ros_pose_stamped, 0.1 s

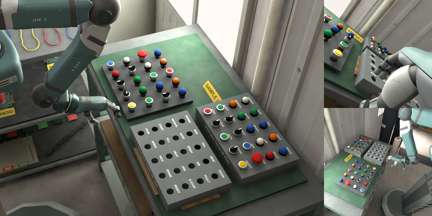R 361 -117 121, 32 -13 -94, 85 -40 35, 57, tips 15 11 124, 21 82 126, 4 84 125. Camera -113 -1072 1276, 41 56 -72, 82 -58 2
pose: {position: {x: 0.3611, y: -0.1169, z: 0.1206}, orientation: {x: 0.831, y: 0.527, z: 0.105, w: 0.142}}
gripper: {position: 0.0570}
thumb: {thumb_x: 0.0151, thumb_y: 0.0109, thumb_z: 0.1244}
index: {index_x: 0.0211, index_y: 0.0822, index_z: 0.1256}
middle: {middle_x: 0.0041, middle_y: 0.0836, middle_z: 0.1254}

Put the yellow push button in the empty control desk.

pose: {position: {x: 0.3961, y: -0.1004, z: 0.1301}, orientation: {x: 0.814, y: 0.566, z: 0.082, w: 0.101}}
gripper: {position: 0.0556}
thumb: {thumb_x: 0.0151, thumb_y: 0.0149, thumb_z: 0.1244}
index: {index_x: 0.0211, index_y: 0.0802, index_z: 0.1256}
middle: {middle_x: 0.0041, middle_y: 0.0826, middle_z: 0.1254}
